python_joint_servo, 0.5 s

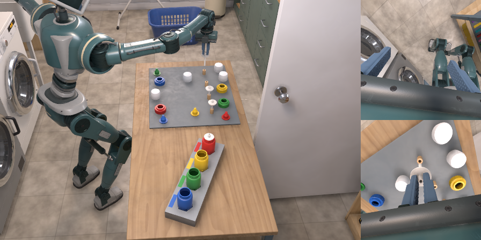R joints 95 36 -95 48 -87 93 -21, 607 -358 955, -1 -1 -100, 54 -84 1, 11. L joints 117 87 -83 126 -68 116 -136, 286 366 1077, 1 0 -100, 0 -100 0, 110. Torso joints 354. Base. Camera -681 -1454 2017, 52 52 -68, 71 -71 0
right.servo_j([1.664, 0.628, -1.652, 0.829, -1.510, 1.615, -0.367])
right.gripper.move(0.011)
left.servo_j([2.042, 1.524, -1.453, 2.197, -1.186, 2.018, -2.377])
left.gripper.move(0.110)
torso.move(0.354)
base.move(0.000, 0.000, 0.000)

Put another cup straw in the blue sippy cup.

right.servo_j([1.735, 0.601, -1.639, 0.780, -1.506, 1.698, -0.389])
right.gripper.move(0.008)
